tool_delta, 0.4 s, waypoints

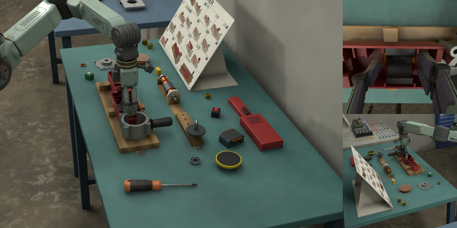R -115 909 1426, 0 100 0, 30 0 -95, 64. Base. Camera 974, 2 55 83, 100 -3 0

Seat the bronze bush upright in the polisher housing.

R500500453500500500500
